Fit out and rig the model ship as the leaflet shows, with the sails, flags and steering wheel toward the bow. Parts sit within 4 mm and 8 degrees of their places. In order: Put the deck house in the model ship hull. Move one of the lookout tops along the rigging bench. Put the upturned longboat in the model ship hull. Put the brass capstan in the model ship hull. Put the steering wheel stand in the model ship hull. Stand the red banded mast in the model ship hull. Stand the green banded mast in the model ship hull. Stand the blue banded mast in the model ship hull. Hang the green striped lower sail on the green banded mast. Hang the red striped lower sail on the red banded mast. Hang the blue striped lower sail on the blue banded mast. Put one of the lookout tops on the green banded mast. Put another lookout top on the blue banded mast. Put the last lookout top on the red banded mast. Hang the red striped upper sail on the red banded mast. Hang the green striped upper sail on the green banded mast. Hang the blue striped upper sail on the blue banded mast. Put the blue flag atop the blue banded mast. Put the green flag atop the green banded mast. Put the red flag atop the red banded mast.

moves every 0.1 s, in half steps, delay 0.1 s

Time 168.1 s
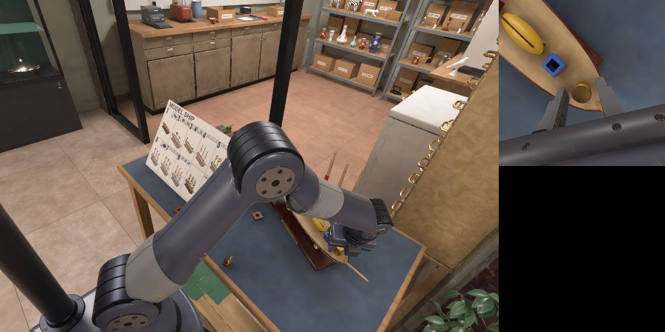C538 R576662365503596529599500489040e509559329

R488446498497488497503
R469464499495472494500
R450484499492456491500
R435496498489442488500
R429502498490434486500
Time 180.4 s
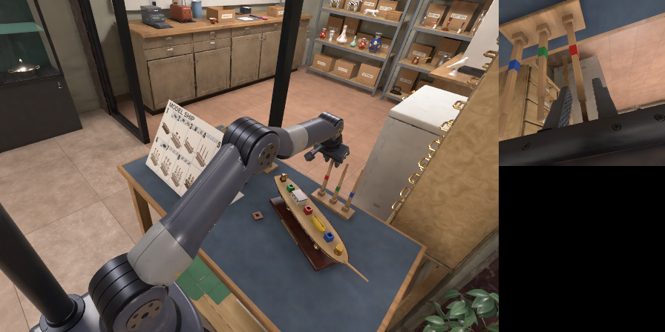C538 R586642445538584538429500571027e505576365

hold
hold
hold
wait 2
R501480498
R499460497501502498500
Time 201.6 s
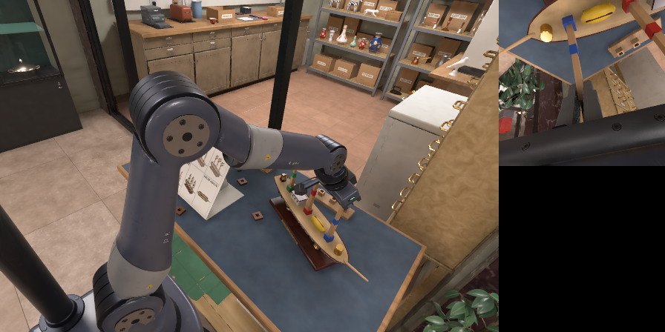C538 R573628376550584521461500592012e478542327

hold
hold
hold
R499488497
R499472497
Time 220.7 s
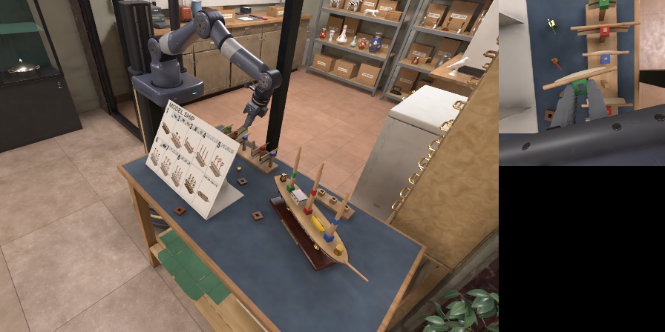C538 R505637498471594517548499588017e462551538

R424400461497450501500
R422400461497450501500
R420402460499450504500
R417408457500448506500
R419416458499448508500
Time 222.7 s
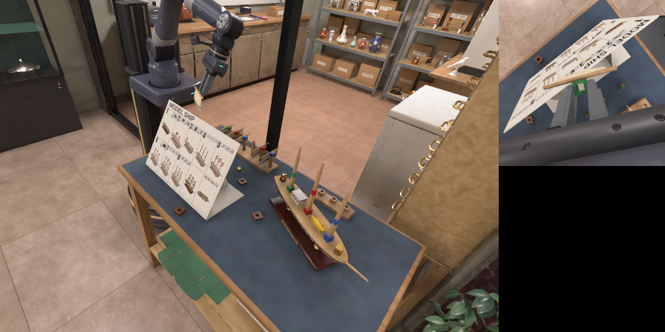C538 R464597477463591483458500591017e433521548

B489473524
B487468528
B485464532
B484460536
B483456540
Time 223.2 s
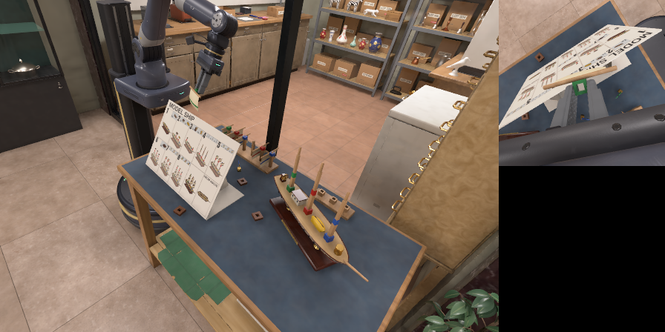C538 R460597478465591479449500586017e423521545

B481451543
B480448546
B479446549
B478442552
B477439554
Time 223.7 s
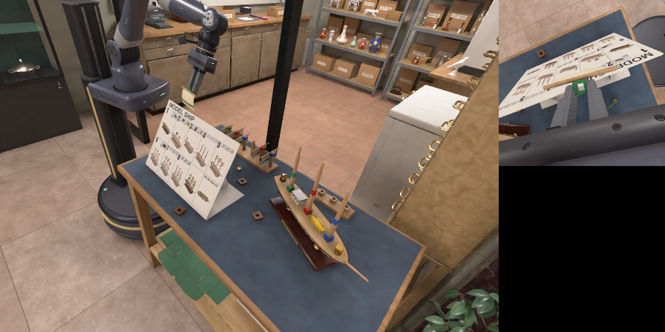C538 R454597479469591473435500576017e406521539

B476437556
B475435558
B475433560
B475432561
B475431561
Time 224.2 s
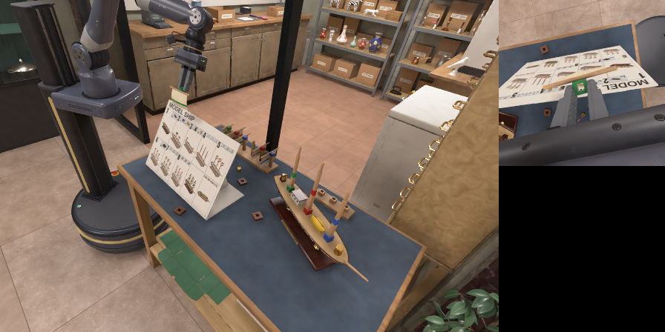C538 R445597477476591467420500560017e386521526

B474430562
B474431561
B474431561
R500500500 B475431562
B475432560
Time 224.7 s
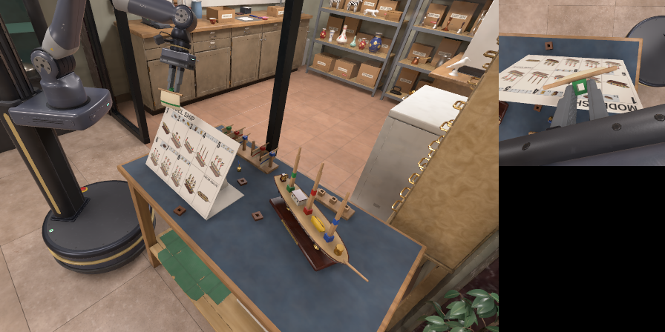C538 R437597474484591463408500539017e369521508

B476435558
B476435558
B477438555
B477440553
B478444551
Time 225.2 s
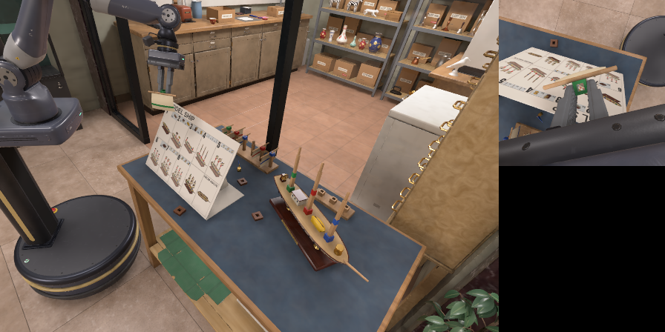C538 R431597469493591460402500518017e356521487

B479447548
B481450545
B482453542
B483457538
B484461534
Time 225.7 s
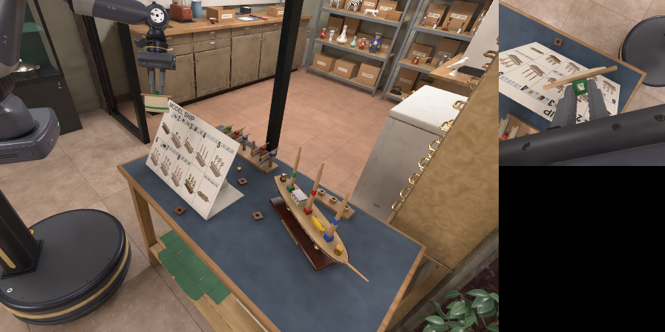C538 R426597465500591460400500501017e350521469

B486466531
B488471527
B490475522
B492480518
B494485514
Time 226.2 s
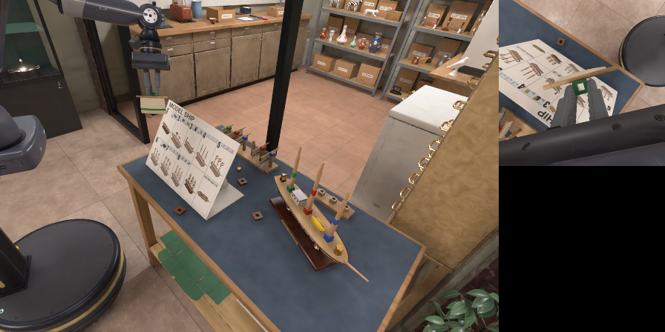C538 R424597462504591460400500490017e347521457

B496490509
B498495504
B500497502
B502493502
B504485504
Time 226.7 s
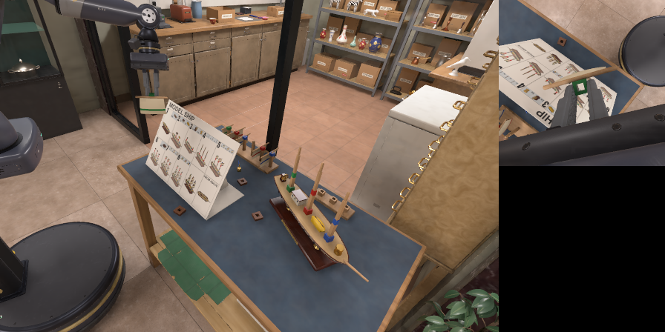C538 R424597461505591460401500488017e347521454

B506477507
B508469509
B510462511
B511457513
B513452514
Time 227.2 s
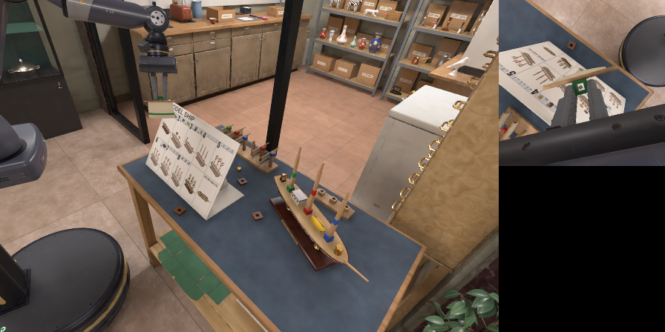C538 R434597454506591460401500485017e356521445

B515446516
B516441517
B517438518
B518435519
B519433520
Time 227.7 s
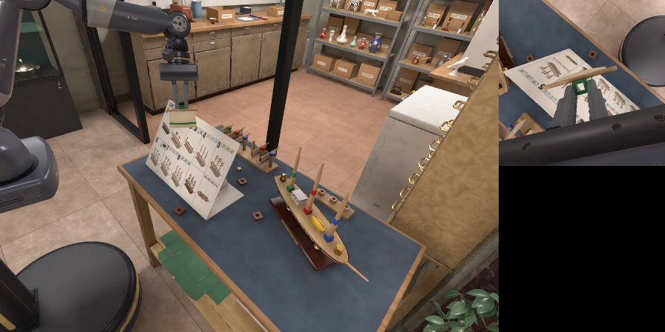C538 R455597441509591461402500479017e377521428

B519432520
B519431521
B519432521
B518434519
B517436518
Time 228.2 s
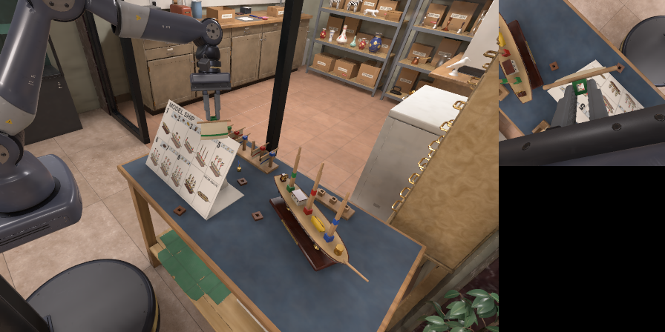C538 R481597427512592461404500471017e404521408

B517438518
B516444517
B515448516
B513453514
B511458512
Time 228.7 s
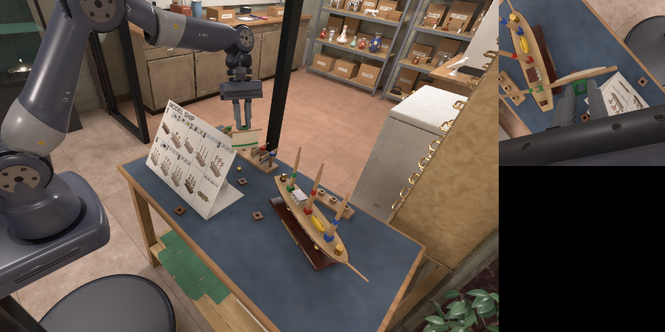C538 R503597417514591462406500465017e428521392

B509465510
B507472509
B505479507
B503487504
hold
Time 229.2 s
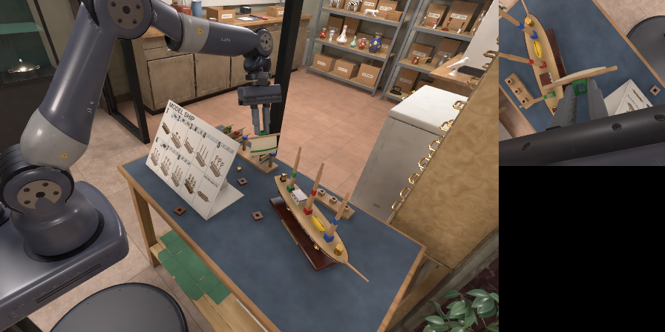C538 R515597412515592463408500462017e442521384

hold
hold
hold
hold
R515500505
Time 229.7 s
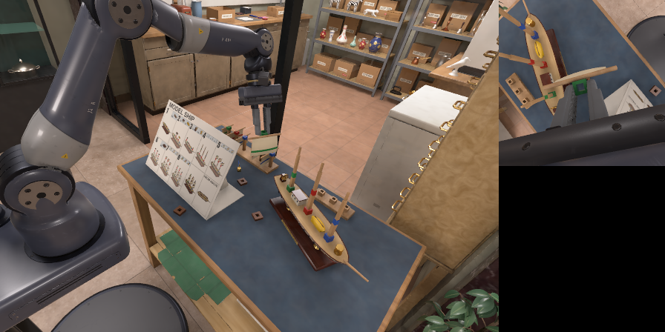C538 R515597412516591463408500462017e443521384

R533504515
R556522528500498500500
R573540536
R576550537
R569552533501498498500
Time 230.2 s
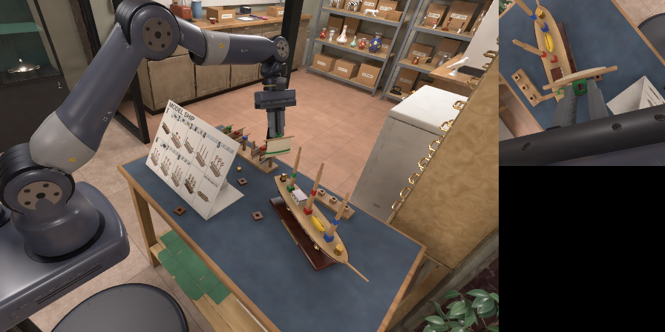C538 R529603419515591463408500461017e453531390

R549544524
R527532513
R511516504
hold
hold
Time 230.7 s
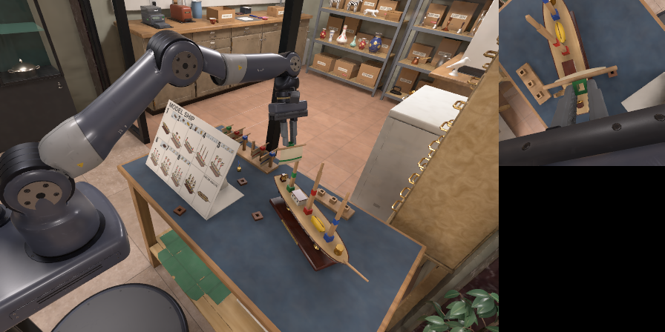C538 R539612424516591463408500460017e463545396

hold
R504498501
R509500505
R511500506
R511500506
R511500504
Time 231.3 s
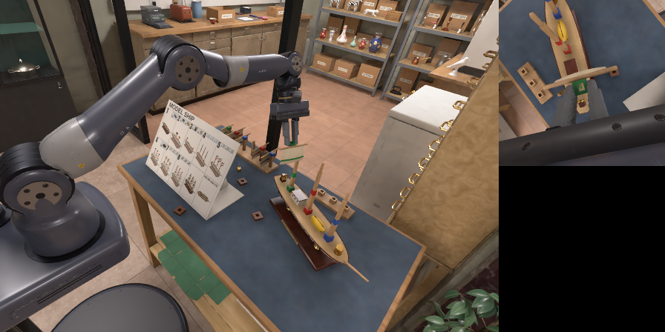C538 R540612425516591463408500460017e464548397

R511500504
R510500503
R510500503
R510500503
R507500504
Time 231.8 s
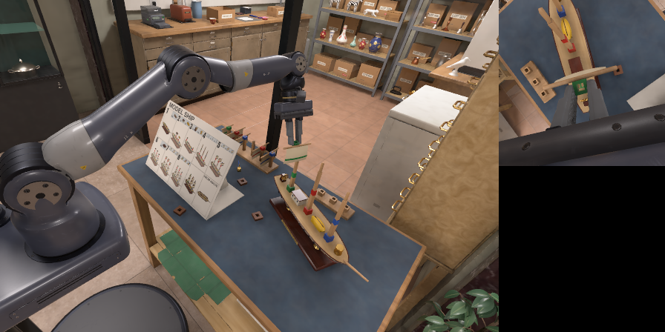C538 R544612426516591463408500460017e467553398

R508500502500498500500
R508500502
R506500502
R506500502
R506500502
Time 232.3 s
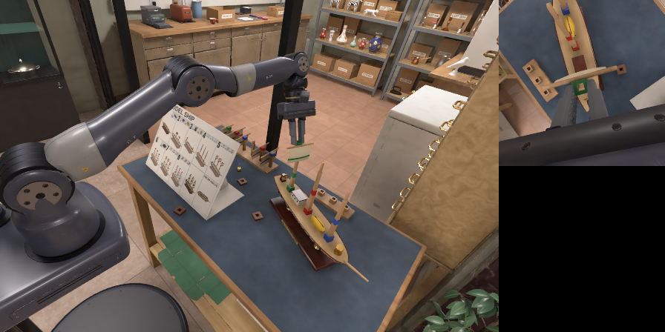C538 R546613428517591463409500460017e468558400

R504500501
R504500501
R504498501
R504500501
R503502499
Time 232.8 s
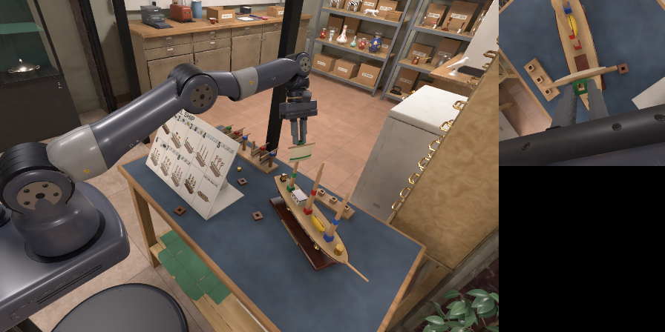C538 R548613429517591463409500460017e470563401

R501504498
R501508498
R500510500
R498512499
R499516497
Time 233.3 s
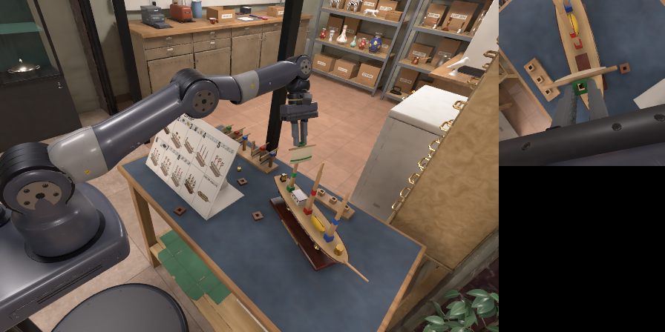C538 R549615429517591463409500460017e471566401

R499520497
R499524497
R498524499
R498518499502500501500
R498514499
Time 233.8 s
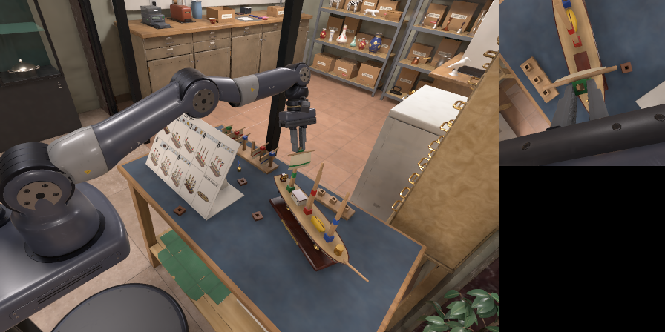C538 R549621429517591463409500460017e471566401

R499512497
R499512497
hold
hold
hold
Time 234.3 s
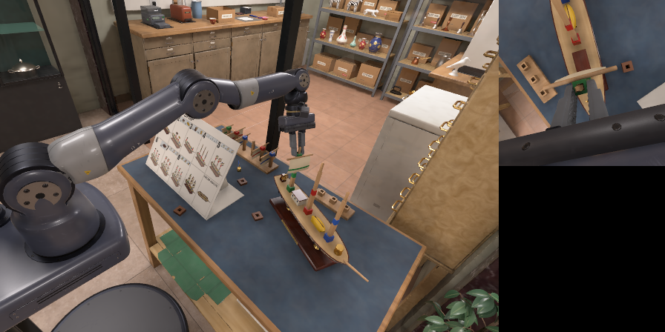C538 R549624429516592464409500460017e471566401

hold
hold
hold
hold
R499518497
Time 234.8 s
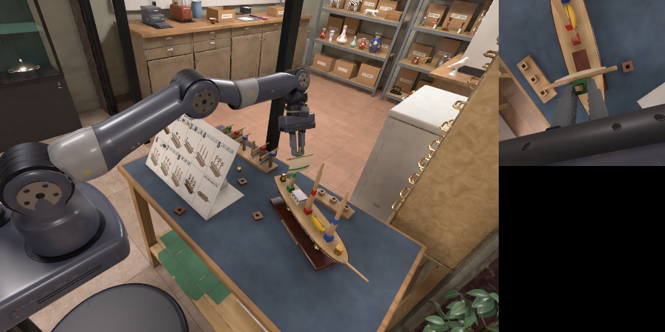C538 R549624429516592464409500460017e471566401

R499540497
R499554497
R498558499
R496552499
R496542499
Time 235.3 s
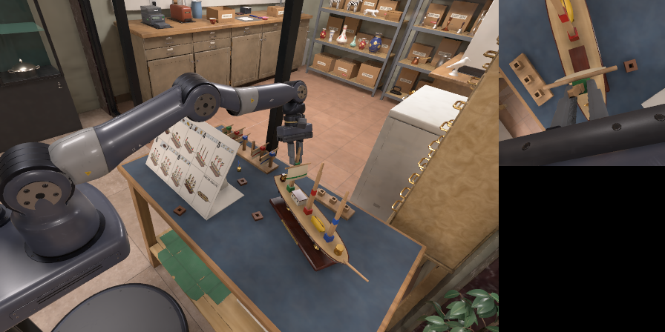C538 R549635429516592464408500460017e472569401

R499528497
R499520496
hold
hold
hold
